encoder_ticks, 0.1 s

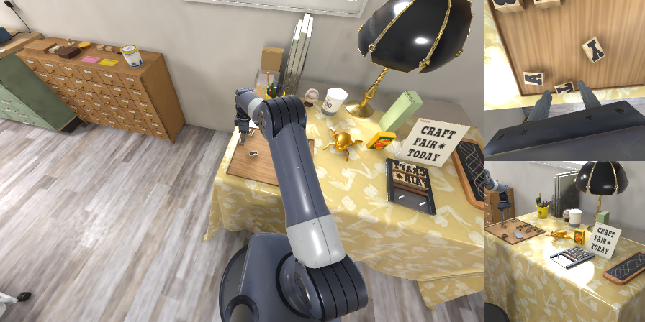R joints -31 69 43 0 67 110, 603 323 68, 1 0 -100, -98 -18 -1, 54. Torso joints 498. Base. Camera 10 174 751, 54 15 -83, 26 -96 0
1699,2836,2542,2048,2809,3300,54,498,0,0,2048

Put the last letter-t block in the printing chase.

1690,2853,2512,2051,2818,3306,54,498,0,0,2048
